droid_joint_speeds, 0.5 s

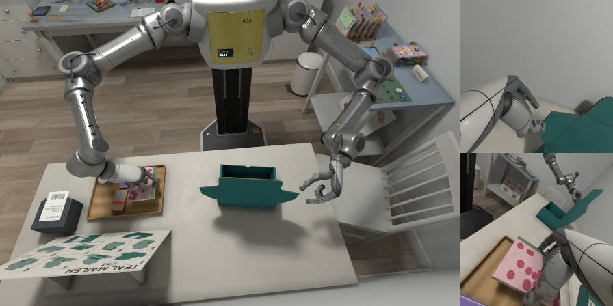R joints 45 73 -52 87 120 -68 -77, 588 -422 73, 1 1 -100, 4 100 1, 65, tips 10 -5 133, 16 105 135, 7 48 68, -11 46 61. L joints 43 61 -59 100 30 -11 115, 731 182 180, 17 -88 -44, -98 -20 1, 16, tips 15 -28 135, 17 -74 136, 7 -47 80, -11 -44 71. Torso joints 729. Base. Camera 963 -89 873, -51 3 -86, 8 100 -1

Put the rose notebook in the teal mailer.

[0.06, 0.23, -0.21, 0.74, -0.45, 0.75, 1.25, 0.52, 0.000, 0.000, 0.000, 0.000, 0.000, 0.000, 0.000, 0.000, 0.000, 0.000, 0.000, 0.000, 0.00, 0.00, 0.00, 0.00, 0.00, 0.00, 0.00, 0.85, 0.000, 0.000, 0.000, 0.000, 0.000, 0.000, 0.000, 0.000, 0.000, 0.000, 0.000, 0.000, -0.001, 0.000, 0.000, 0.000]
